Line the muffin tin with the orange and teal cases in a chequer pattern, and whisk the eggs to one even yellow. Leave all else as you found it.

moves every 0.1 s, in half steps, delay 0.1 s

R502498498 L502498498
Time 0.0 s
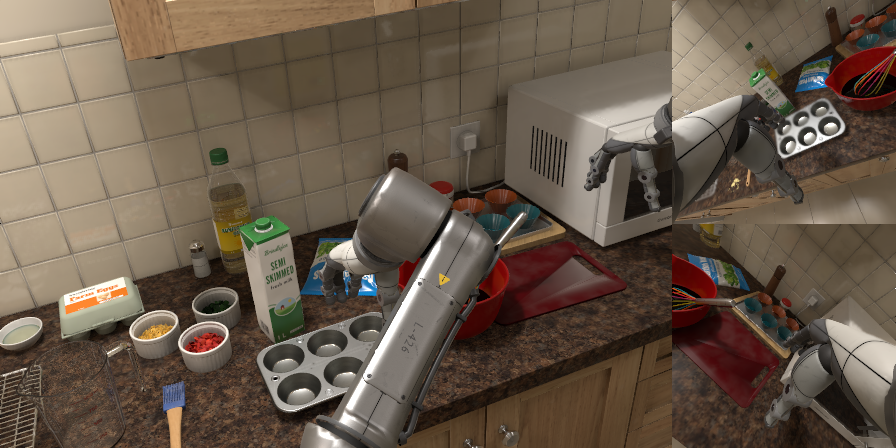C530 R612636492500600500449500586104t509490633i525612635m507613635r489613631e704622480 L498629412500600500551500414104t509510633i525388635m507387635r489387631e484623317

hold
Rr500489501
Rr499455493
Ri501500500r499437468
Rr500447443
Rr500476449
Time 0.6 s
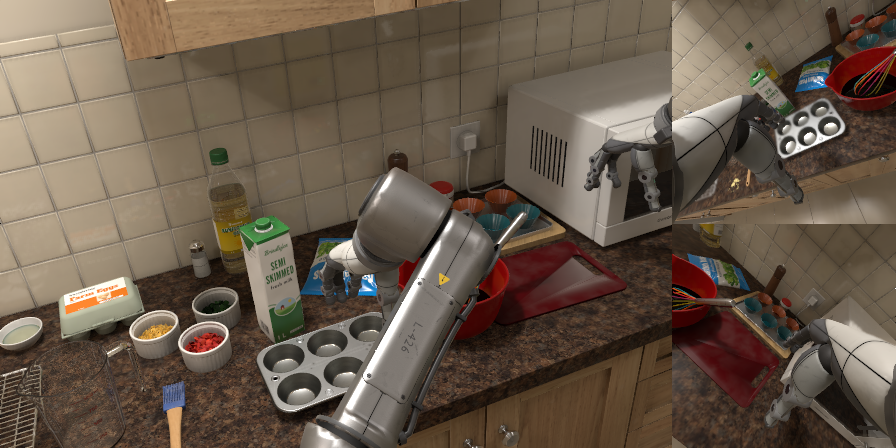C530 R612636492500600500449500586104t509490633i525612635m507613635r488567622e704622480 L498629412500600500551500414104t509510633i525388635m507387635r489387631e484623317

hold
Rr501500492
hold
R502494498 L502494498
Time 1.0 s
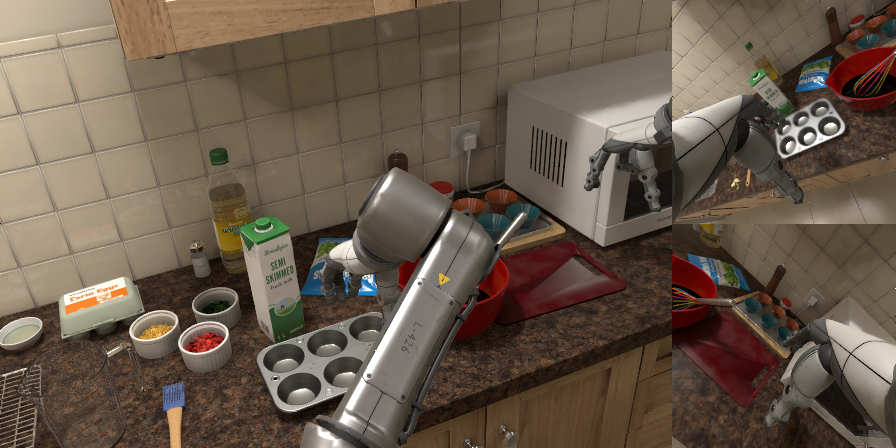C530 R612636492500600500449500586104t509490633i526612635m507613635r488543572e704622480 L498629412500600500551500414104t509510633i525388635m507387635r489387631e484623317

R502482498e498484502 L502480498e500486504
R502464498e498468502 L502464498e500468504
R502448498e498456502 L502448498e500456506
R502444498e496454502 L502444498e499456510
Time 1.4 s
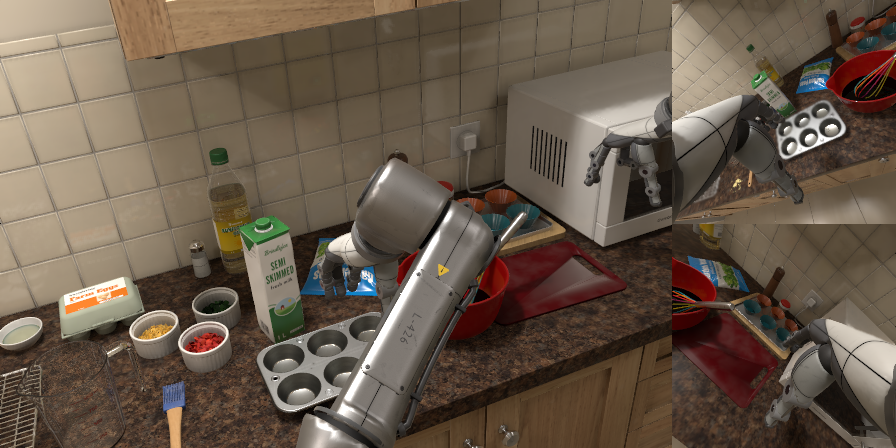C530 R612632492500600500449500586104t509490633i526612635m507613635r489543571e704619480 L498626413500600500551500414104t509510633i525388635m507387635r489387631e484619317

R502450498e496456502 L502450498e500458508
R502454498e498458502 L502454498e500460506
R502458498e498460500 L502458498e498462506
R502456498e498460500 L502456498e498460506
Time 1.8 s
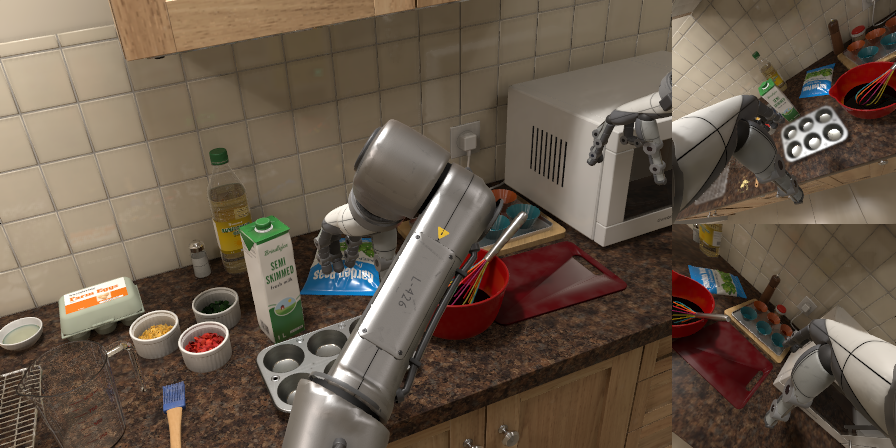C530 R612622492500600500449500586104t509490633i526612635m507613635r489543571e703609480 L498615412500600500551500414104t509510633i525388635m507387635r489387631e484610318

R502462498e500462502 L502462498e500462502
R502474498e502470502 L502474498e500468498
L502488498
hold
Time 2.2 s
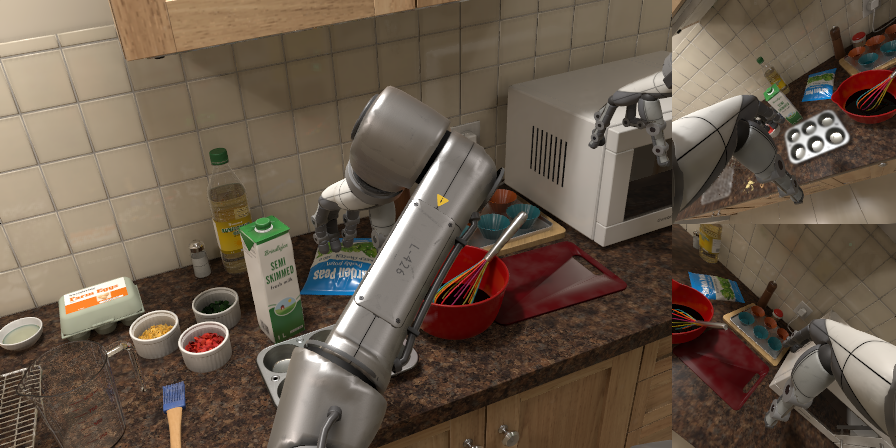C530 R612614492500600500449500586104t509490633i526612635m507613635r489543571e704600480 L498608412500600500551500414104t509510633i525388635m507387635r489387631e484601317

hold
hold
hold
B500502500
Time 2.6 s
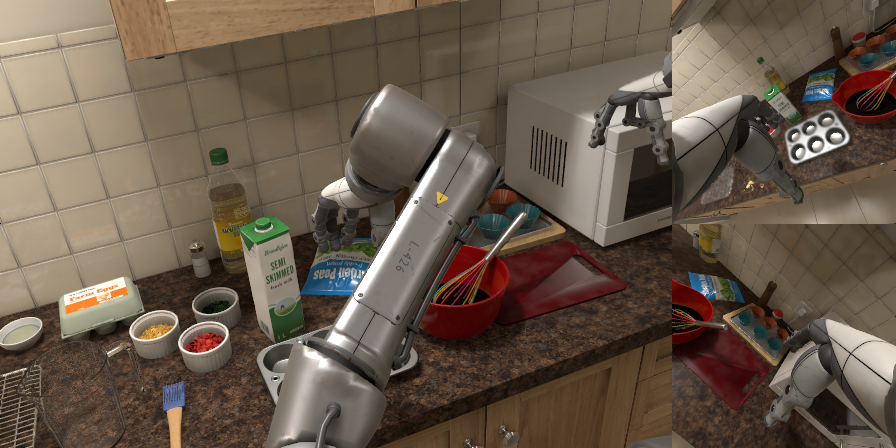C530 R612615492500600500449500586104t509490633i526612635m507613635r489543571e704601480 L498608413500600500551500414104t509510633i525388635m507387635r489387631e484601317

B502508500
B506519500
B510531500
B512542499
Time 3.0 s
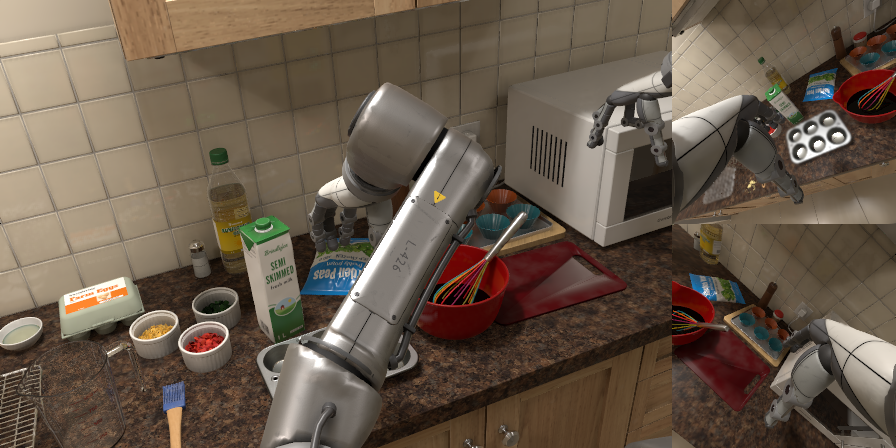C530 R609614491499600500449500586104t509490633i526612635m507613635r489543571e696601479 L495607412499600500551500414104t509510633i525388635m507387635r489387631e477601315

B514550499
B517557499
R502496496 B519562500
B519565500
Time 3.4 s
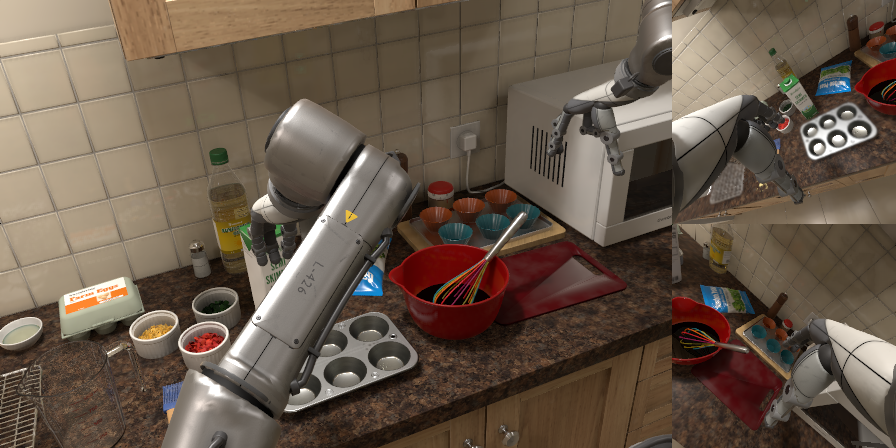C530 R589614486500600500449500586104t509490633i526612635m507613635r489543571e680601474 L475608407500600500551500414104t509510633i525388635m507387635r489387631e461601311

B519566500
B519564499
B518560499
B516554499
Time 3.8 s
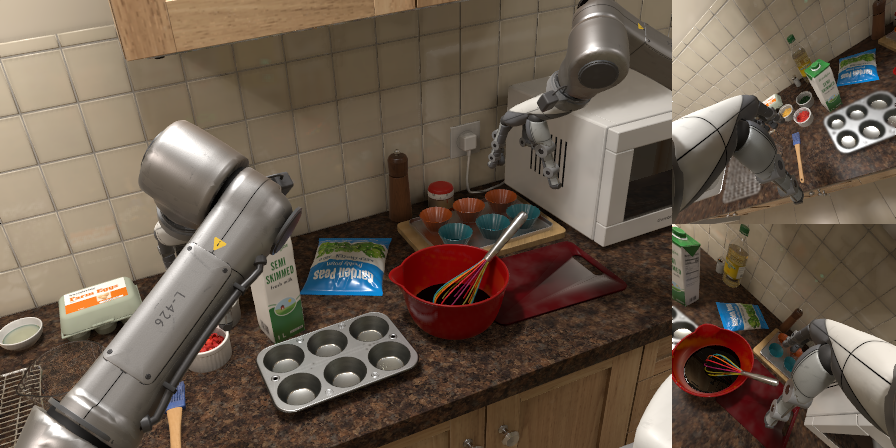C530 R558614478500600500449500586104t509490633i526612635m507613635r489543571e647600466 L444608399500600500551500414104t509510633i525388635m507387635r489387631e427601303

B513547500
B511538500
B508527500
B504515500
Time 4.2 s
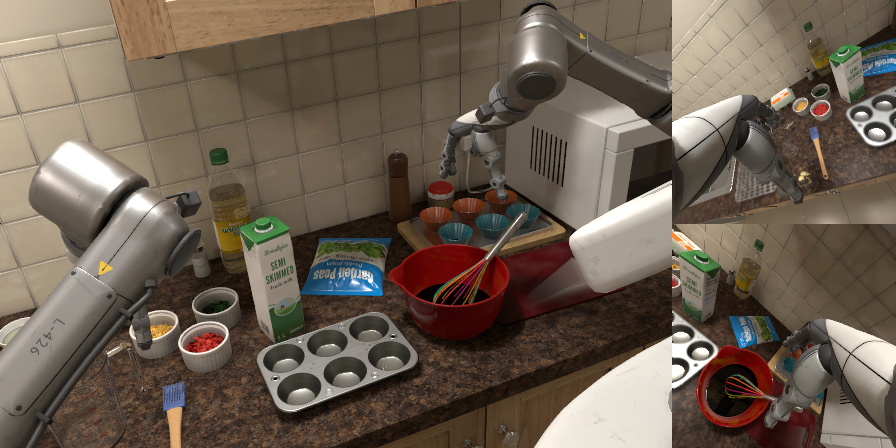C530 R541614474500600500449500586104t509490633i526612635m507613635r489543571e634600462 L427608395500600500551500414104t509510633i525388635m507387635r489387631e413601300

hold
hold
hold
hold
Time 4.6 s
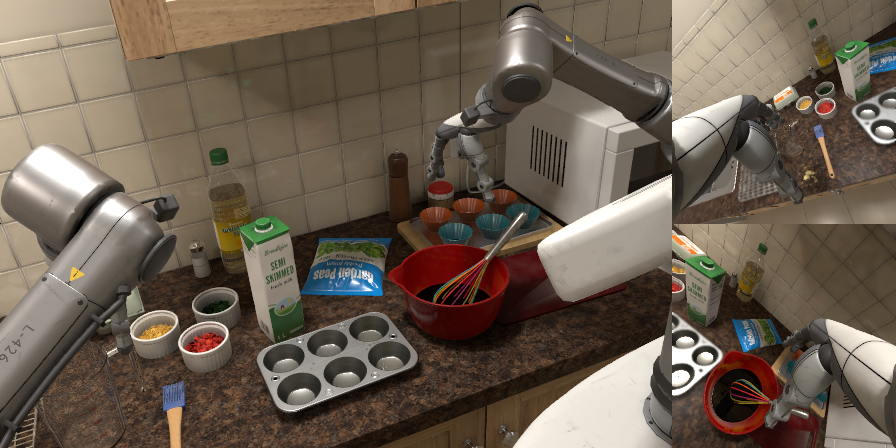C530 R538614473500600500449500586104t509490633i526612635m507613635r489543571e630601461 L424607394500600500551500414104t509510633i525388635m507387635r489387631e409601299

hold
hold
hold
hold
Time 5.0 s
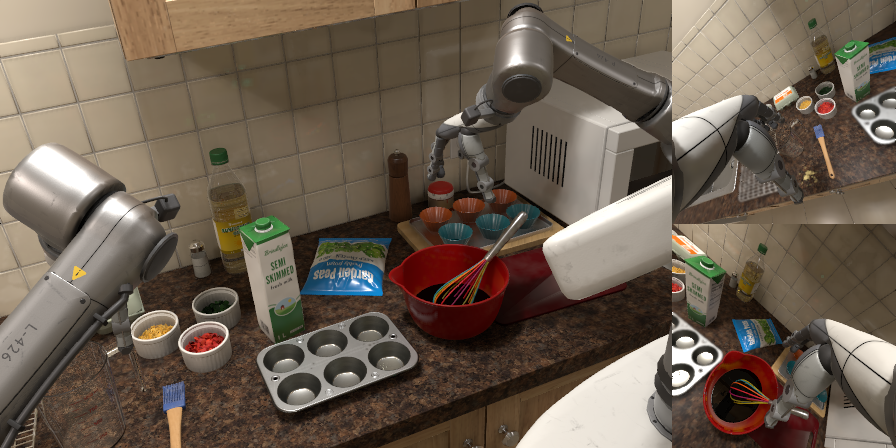C530 R538614473500600500449500586104t509490633i526612635m507613635r489543571e629600461 L423608394500600500551500414104t509510633i525388635m507387635r489387631e409601299

R507500516500506500500t500503501i500498501m500499500
R508502538500514500500t501507501i500495501m500495500
R509508565500524500500i500496500
R512514585500532500500m500495500
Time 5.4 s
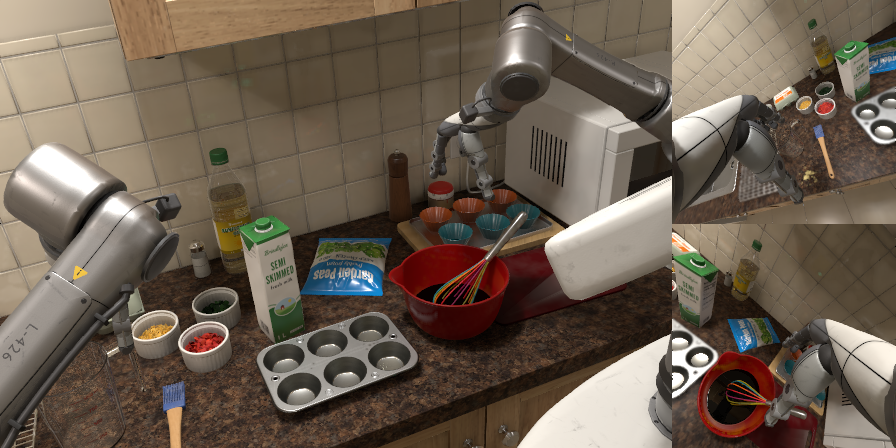C530 R539615477500600500453500588101t509493634i526609636m507611635r489543571e629600461 L423608394500600500551500414104t509510633i525388635m507387635r489387631e409601299

R515522595502536500500i500503498
R515528597502538500500i500504498
R515534595502538500500t500499500i500507498
R513540593502538500500t500502500m500498500r500500498
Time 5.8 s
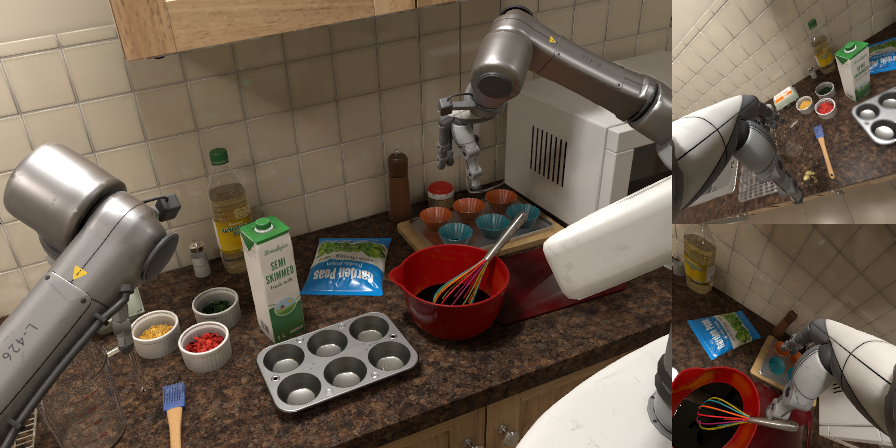C530 R541620498500600499479501598092t510497634i525603637m506606635r489543571e626602462 L423608394500600500551500414104t509510633i525388635m507387635r489387631e409601299

R513548589502536500500t500500499i500507498m500499500r501500500
R512556585504536500500i500501499
R512566577504538500500t500498500i500500499r500500501
R510574569504538500500i501501499
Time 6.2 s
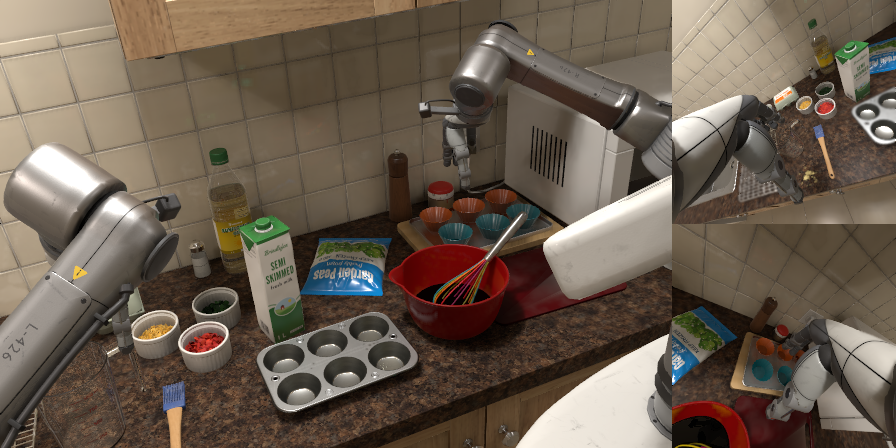C530 R543629514500600499502501600092t510497633i525607636m506605635r490543571e622604463 L423608394500600500551500414104t509510633i525388635m507387635r489387631e409601299

R509582559502538500500e457544510
R507588548502538500500i501504498
R506594534502536500500i500507498
R505592522504534500500t500503500m500499500r500500499
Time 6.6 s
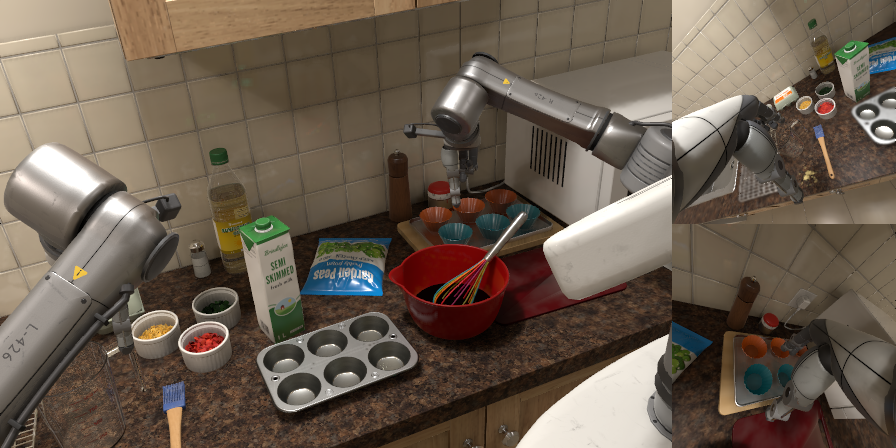C530 R545646527500600499529501596092t510496634i525603637m506605635r489543571e615612465 L423608394500600500551500414104t509510633i525388635m507387635r489387631e409601299

R503576510502528500500i500507498r500500497
R502554502502520500500
R502526498502510500500t500498500i500503499m500501500r500500501
Ri500500499
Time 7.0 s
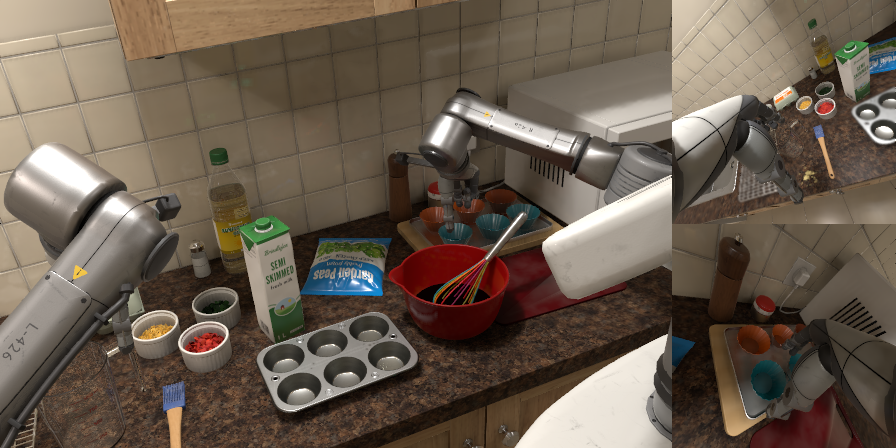C530 R545662531500600500548500588091t510499634i525608636m506604635r489543569e610619465 L423608394500600500551500414104t509510633i525388635m507387635r489387631e409601299

hold
R502498498500500500500
R500500500t500502500i501502498m500499500
R498512500t501505500i501499498m500495500
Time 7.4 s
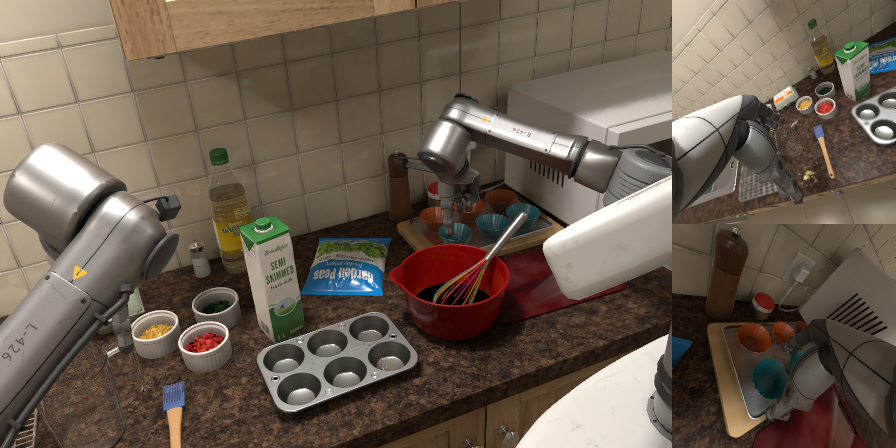C530 R545663531500600500549500587092t510496634i525603637m506605635r489543571e610619465 L423608394500600500551500414104t509510633i525388635m507387635r489387631e409601299

R498524502t501508500i501509497m500492500
R500530502t502510500m500490500
R500528500500502500500t501506500i500507499m500494500
R502522498t500502500i500494501m500499500r500500499
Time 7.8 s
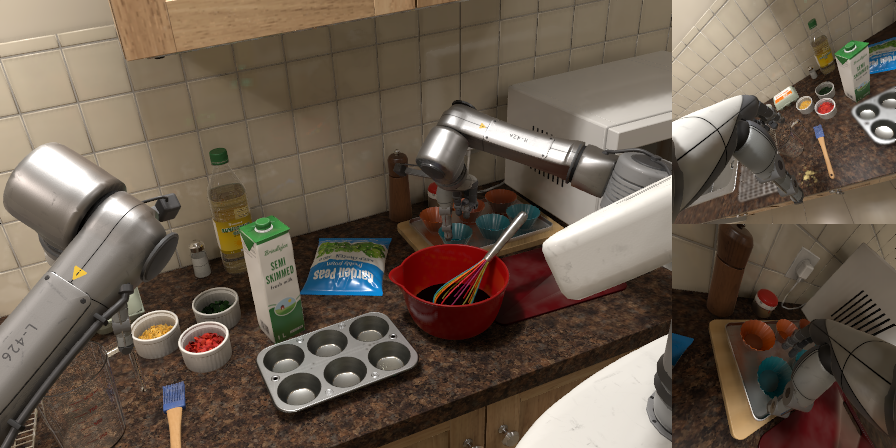C530 R545667531500600500549500587083t511504634i526610635m506598635r489543571e609621465 L423608394500600500551500414104t509510633i525388635m507387635r489387631e409601299

R502514498500500500500i500496501m500499500r500500501
Rt500503500i500494500m500496500
Ri500495499r500500501
Ri500491500
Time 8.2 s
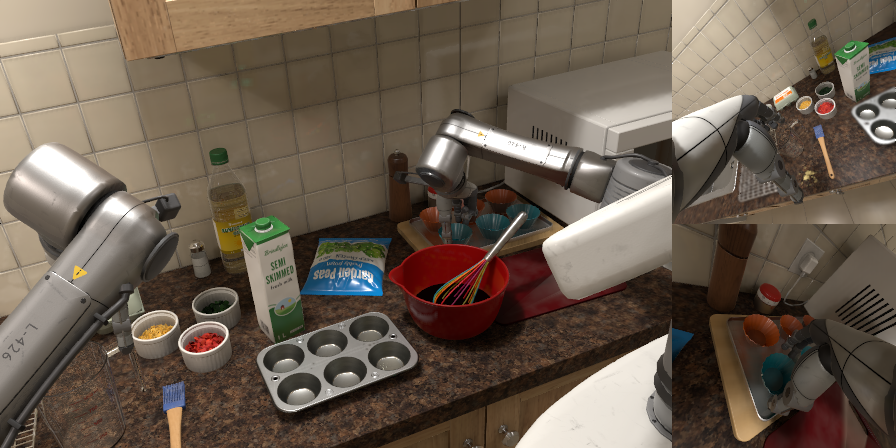C530 R545671531500600500549500587077t511507634i526606636m506594635r489543572e609623465 L423608394500600500551500414104t509510633i525388635m507387635r489387631e409601299

Rt500499500i500490500m501500500
Ri500496500
Rt500503500i500502500m500498500r500500498
Rr500500497
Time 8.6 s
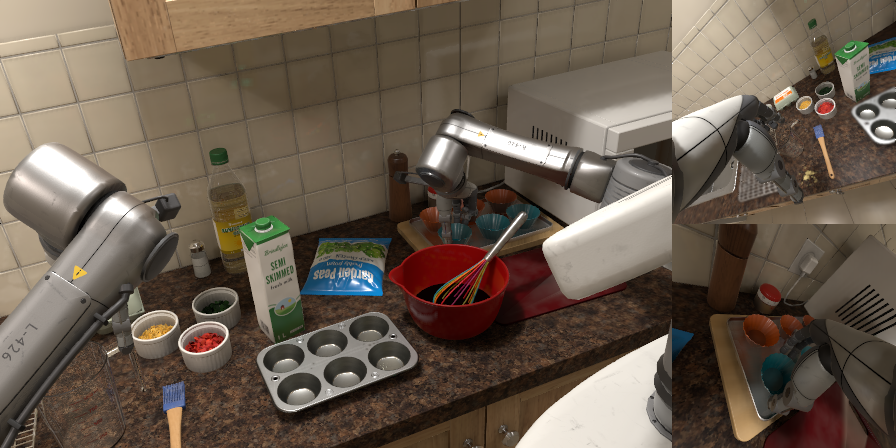C530 R545671531500600500549500587071t511507634i526595636m507594635r489543572e609623465 L423608394500600500551500414104t509510633i525388635m507387635r489387631e409601299

Rt500504500i500502500m500497500r500500497
Rt500503500r500501497
Rt500503500
Rt500503500
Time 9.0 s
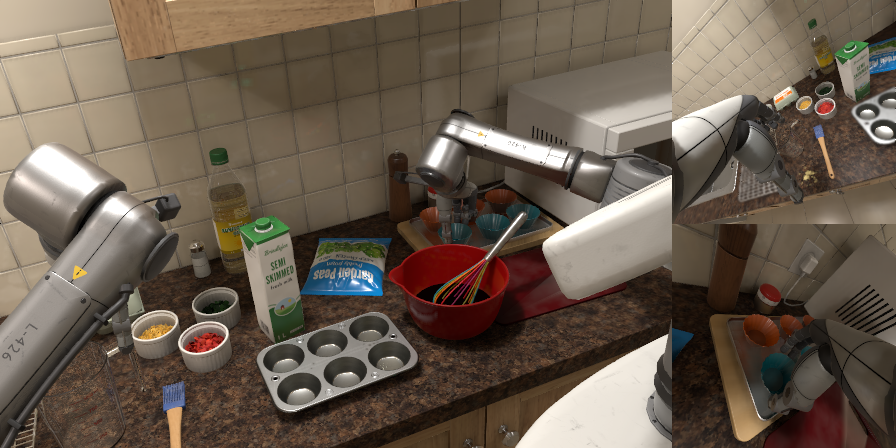C530 R545671531500600500549500587071t512508634i526598636m507593636r489544567e609623465 L423608394500600500551500414104t509510633i525388635m507387635r489387631e409601299

R502496496t500503500
hold
hold
hold
R502476498
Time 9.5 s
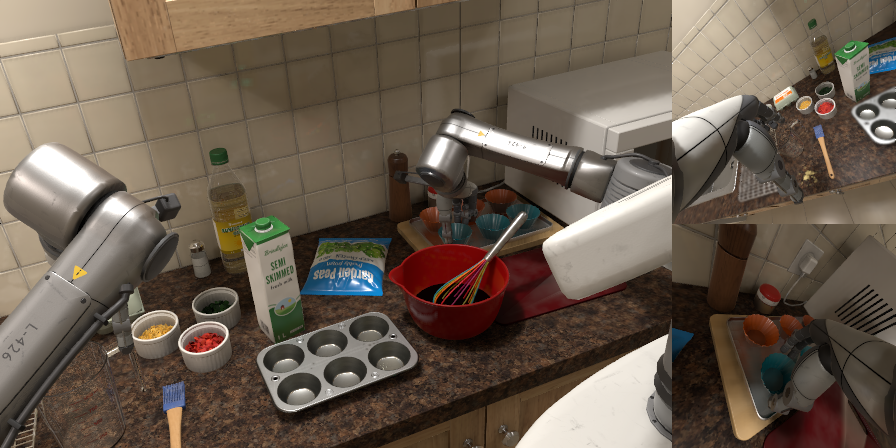C530 R545671531500600500549500587071t512508634i526598636m507593636r489544567e609623465 L423608394500600500551500414104t509510633i525388635m507387635r489387631e409601299

R496454498500498500500
R471434486500492500500
R441430473500484500500
R416438461500482500500
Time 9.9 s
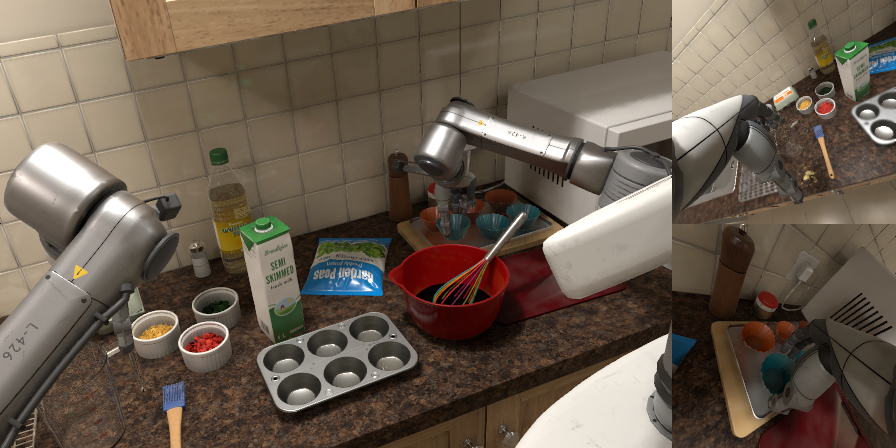C530 R542663531500600500547500588071t512508634i526598636m507593636r489544567e608619465 L424608394500600500551500414104t509510633i525388635m507387635r489387631e409601299

R404456457500482500500e432470496
R400470451500482500500
R403478443500482500500
R405484435500482500500
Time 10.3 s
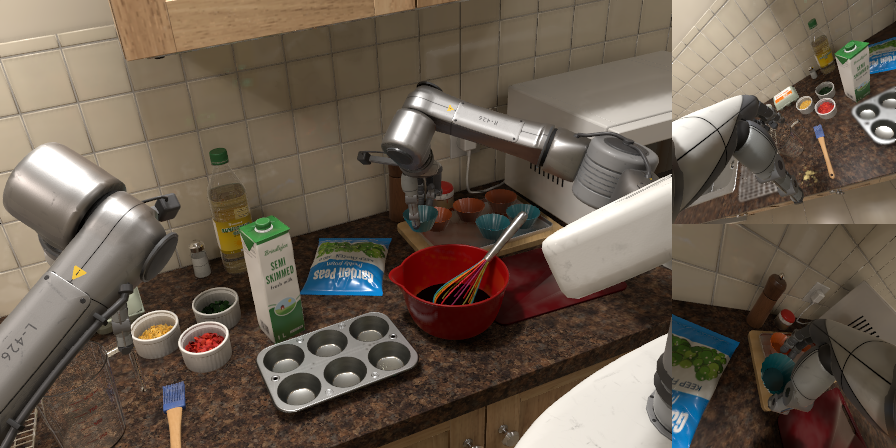C530 R523653522500600500535500594071t512508634i526598636m507593636r489544567e596612465 L423608394500600500551500414104t509510633i525388635m507387635r489387631e409601299

R410486431500480502500
R414490423500480502500
R420496418498482502500
R427500412498482500500
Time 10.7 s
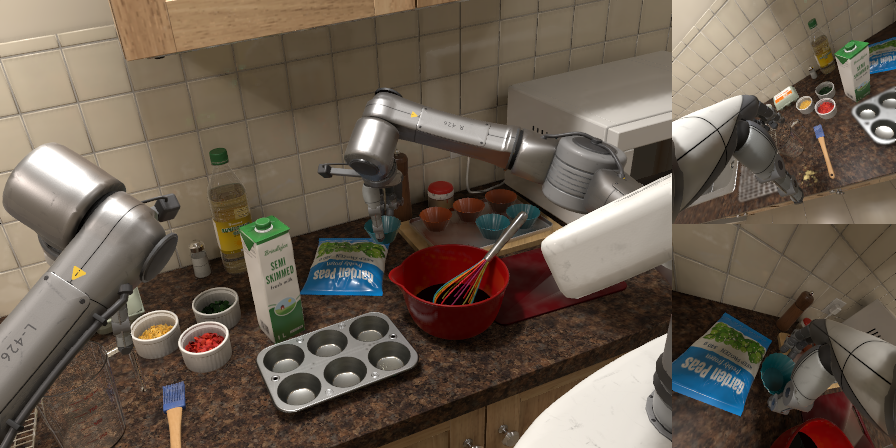C530 R504651508500600500522500597071t512508634i526598636m507593636r489544567e583610463 L423608394500600500551500414104t509510633i525388635m507387635r489387631e409601299

R435502406500482500500e455490486
R441506401500482502500e457496488
R449510399498482502500e461502486 Le498504504
R455514395498480500500e463494486
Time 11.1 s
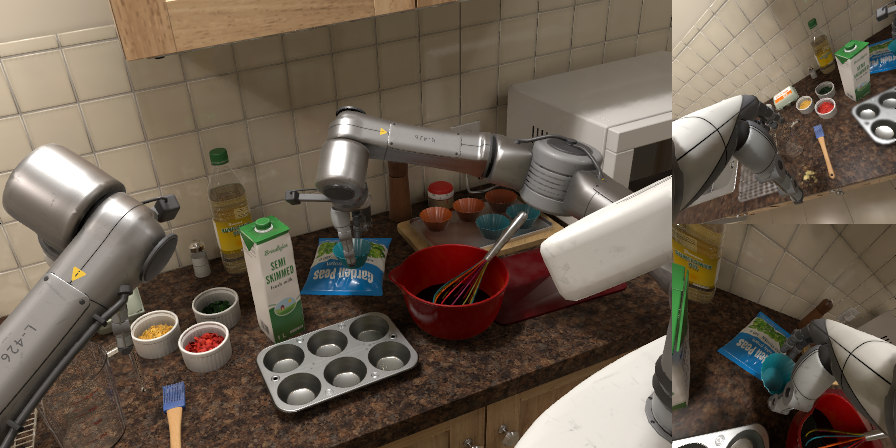C530 R489651489500600500510500600071t512508634i526598636m507593636r489544567e574609460 L423608394500600500551500414104t509510633i525388635m507387635r489387631e409601299

R462522394500480500500e465498486
R465526396500482502500t499503500
R473540402498484500500t499503500
R484544429498486500500t499503500
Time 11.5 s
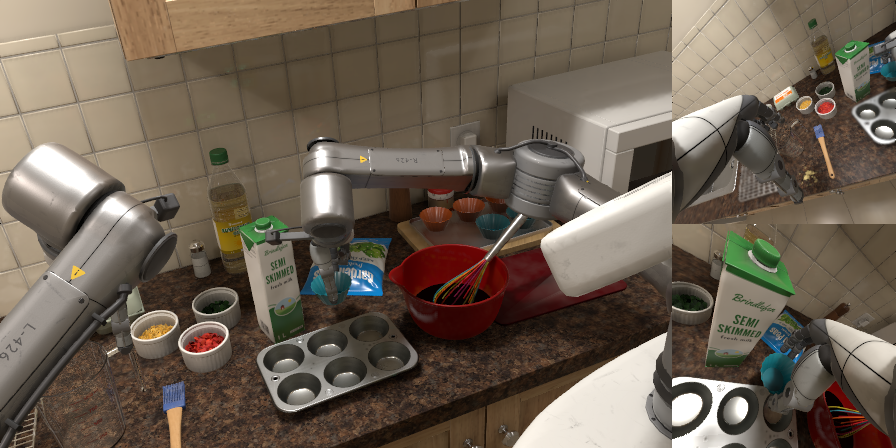C530 R479657464500600501494499600071t512508634i526598636m507593636r489544567e565610457 L423608394500600500551500414104t509510633i525388635m507387635r489387631e409600299

R490540457498490500500t499503500
R499524482498494500500t499503500
Rt499503500
Rt499503500
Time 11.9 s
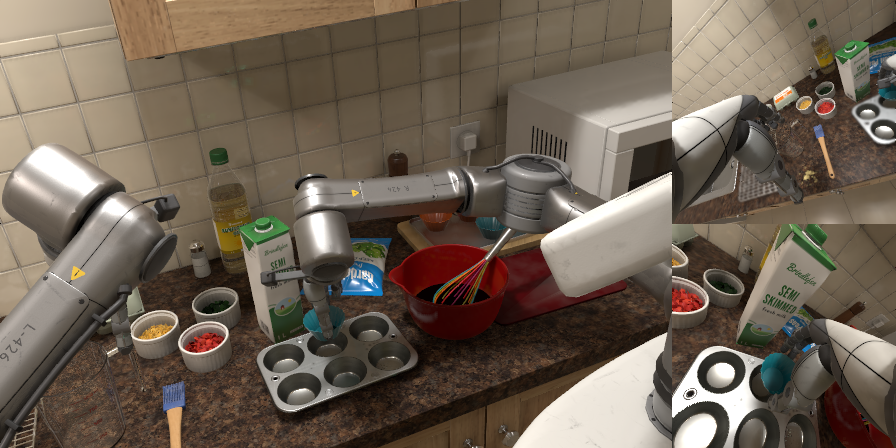C530 R477664456500600500488500599071t512508634i526598636m507593636r489544567e564613456 L423608394500600500551500414104t509510633i525388635m507387635r489387631e409600299

Rt499503500
Rt499503500
Rt499503500
Rt499503500
R504498502t499503500
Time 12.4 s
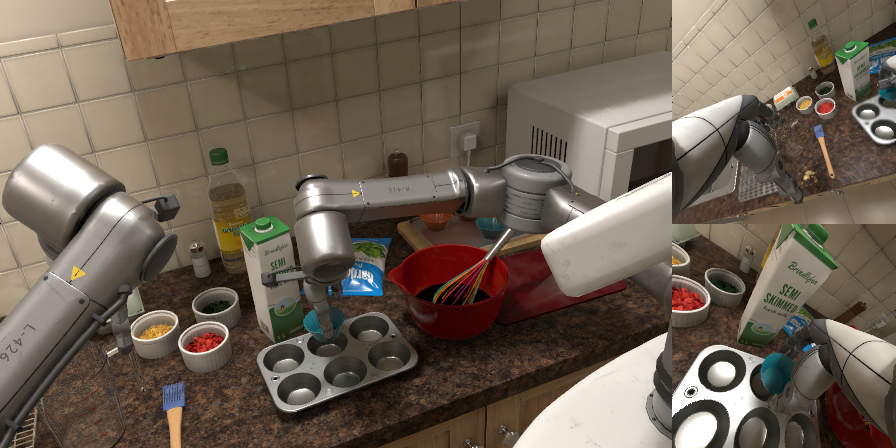C530 R477664456500600500488500599071t512508634i526598636m507593636r489544567e564613456 L423608394500600500551500414104t509510633i525388635m507387635r489387631e409600299

Rt499503500
Rt499503500
Rt499503500
Rt499503500
R502508498t499503500
R502524500t499503500
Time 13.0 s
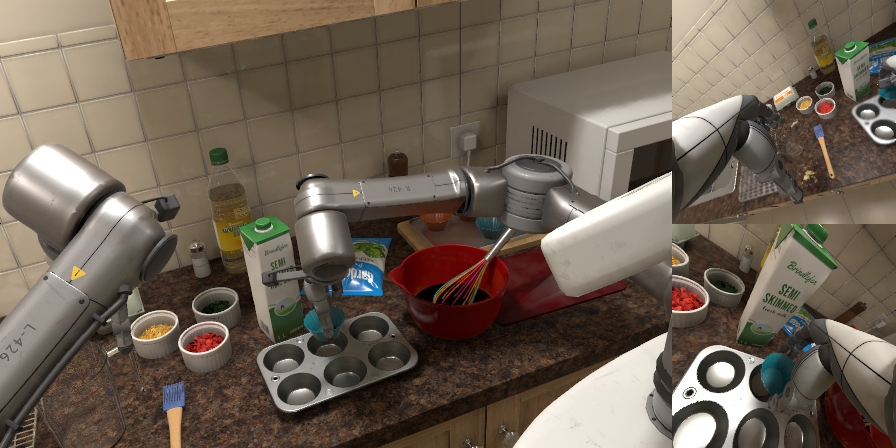C530 R477664457500600500488500599071t512508634i526598636m507593636r489544567e564613457 L423608394500600500551500414104t509510633i525388635m507387635r489387631e409600299

R502536502502500500500t499503500
R502536502t499503500
R502530500t499503500
R504522498t499503500
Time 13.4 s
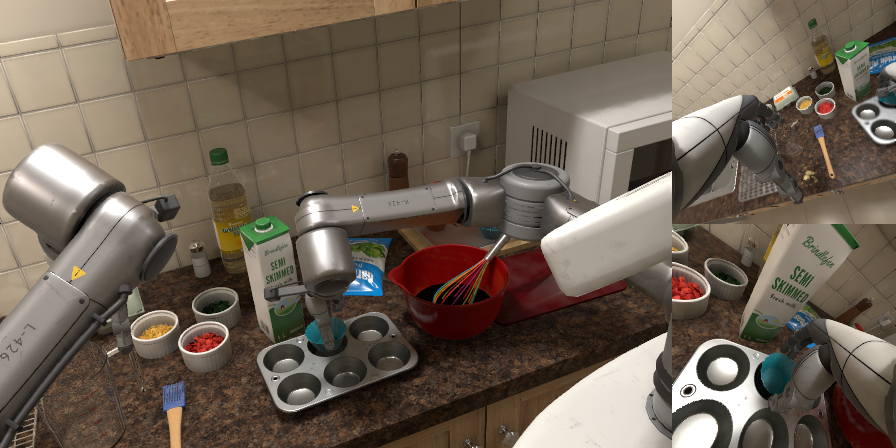C530 R477671457500600500488500599071t512508634i526598636m507593636r489544567e564616456 L423608394500600500551500414104t509510633i525388635m507387635r489387631e409600299

R504514498t499503500
Rt499503500
Rt499503500
Rt499503500
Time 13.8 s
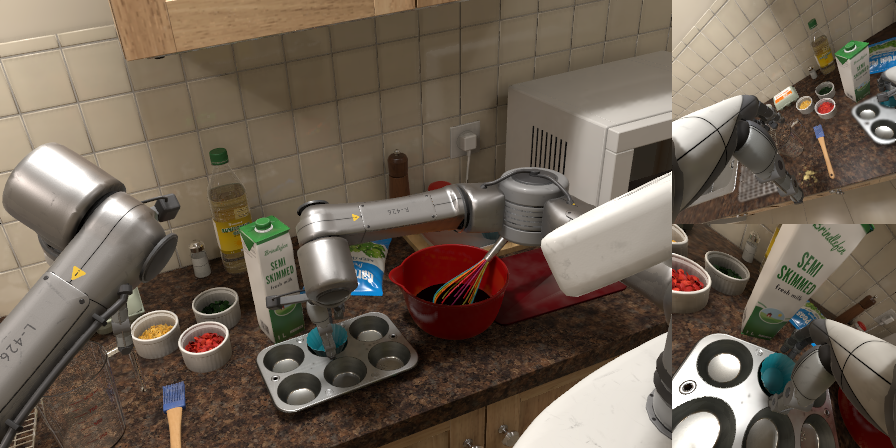C530 R477674457500600500488500599071t512508634i526598636m507593636r489544567e564618456 L423608394500600500551500414104t509510633i525388635m507387635r489387631e409600299

Rt498503500
Rt499501500m500499500
Rt500500499m500499500
Rt500499500i500501500m500501500
hold
Rt500499500i500502500m500502500
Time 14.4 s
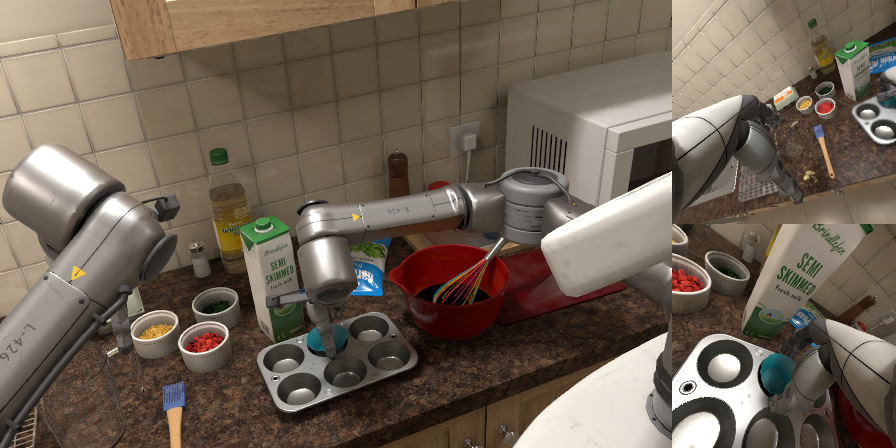C530 R477674457500600500488500599073t511507634i526599636m507594636r489544567e564618456 L423608394500600500551500414104t509510633i525388635m507387635r489387631e409600299

Rt500499500i500502500m500502500
Rt499494500i500505500m500506500r500500501
Rt499491500i500509500m500510500r500499502
Rt499491500i500507500m500509500r500499503
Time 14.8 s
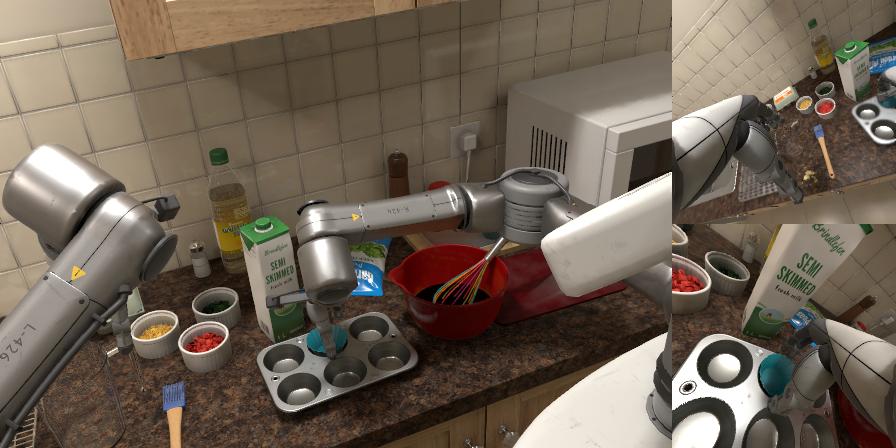C530 R477674457500600500488500599078t511505634i526601636m507597636r489544567e564618456 L423608394500600500551500414104t509510633i525388635m507387635r489387631e409600299

hold
Ri500499500r500500502
Ri500498500
Ri500498500
hold
R504486500
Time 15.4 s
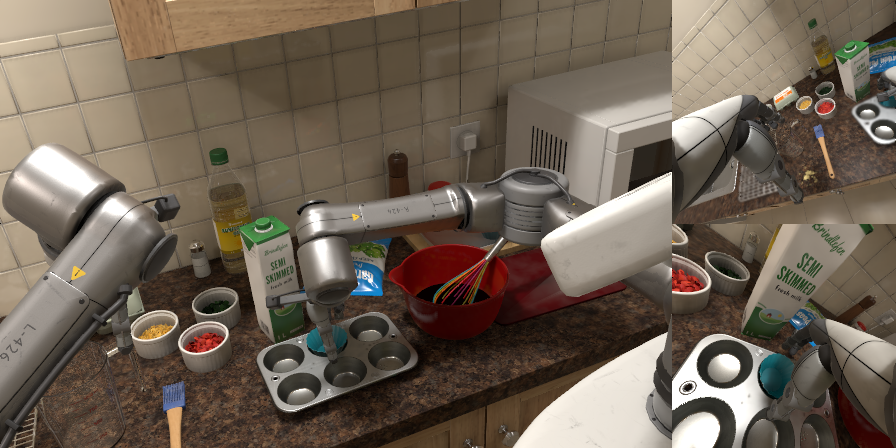C530 R477674457500600500488500599093t510496634i526606636m507605636r489543571e564618456 L423608394500600500551500414104t509510633i525388635m507387635r489387631e409600299

R504466500500502502500
R509446515500504502500
R522434541500508500500e516472509
R534434570500510500500
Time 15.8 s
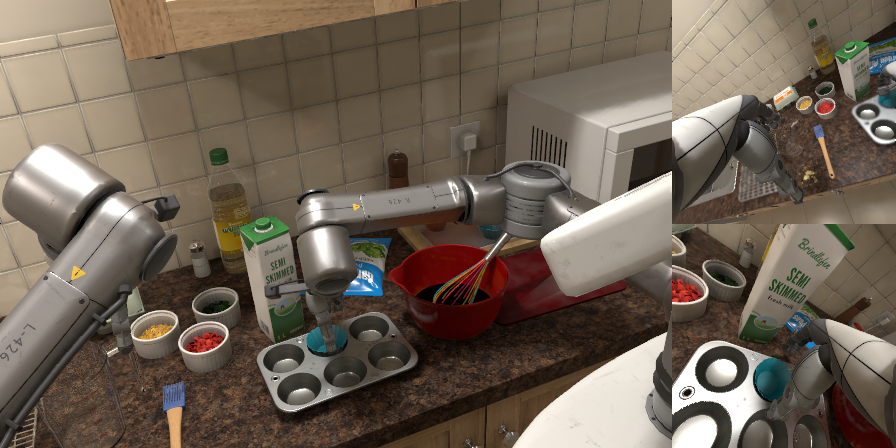C530 R477668458500600500489500599093t510496634i526606636m507605636r489543571e565615457 L423608394500600500551500414104t509510633i525388635m507387635r489387631e409600299

R543446588500510500500
R549460597500510500500
R551470599500510500500
R553474597500512500500
